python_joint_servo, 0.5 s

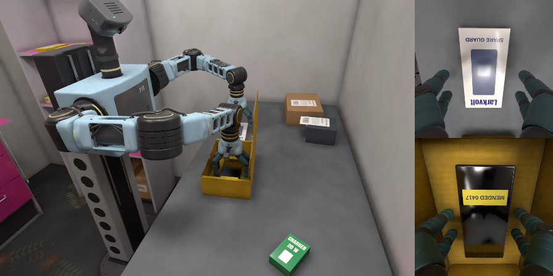R joints 96 10 -106 90 -84 76 75, 433 27 799, 0 0 -100, -100 -6 0, 89, tips 18 -53 131, 19 53 131, -19 53 131, -19 -52 131. L joints 106 81 -111 120 89 -84 -137, 396 338 829, 1 0 -100, 100 7 1, 103, tips 19 60 131, 19 -59 131, -19 -60 131, -19 60 131. Torso joints 582. Base. Camera 593 -657 1342, -29 82 -50, 95 29 -7
right.servo_j([1.681, 0.178, -1.842, 1.575, -1.462, 1.319, 1.304])
right.gripper.move(0.089)
right.move_thumb(0.018, -0.053, 0.131)
right.move_index(0.019, 0.053, 0.131)
right.move_middle(-0.019, 0.053, 0.131)
right.move_ring(-0.019, -0.052, 0.131)
left.servo_j([1.852, 1.419, -1.932, 2.103, 1.554, -1.474, -2.390])
left.gripper.move(0.103)
left.move_thumb(0.019, 0.060, 0.131)
left.move_index(0.019, -0.059, 0.131)
left.move_middle(-0.019, -0.060, 0.131)
left.move_ring(-0.019, 0.060, 0.131)
torso.move(0.582)
base.move(0.000, 0.000, 0.000)

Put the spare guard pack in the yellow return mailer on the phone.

right.servo_j([1.825, 0.394, -1.724, 1.797, -1.360, 1.386, 1.464])
right.move_index(0.019, 0.052, 0.131)
right.move_middle(-0.019, 0.052, 0.131)
left.servo_j([1.852, 1.418, -1.932, 2.104, 1.554, -1.475, -2.387])
left.move_index(0.019, -0.060, 0.131)
left.move_ring(-0.019, 0.061, 0.131)
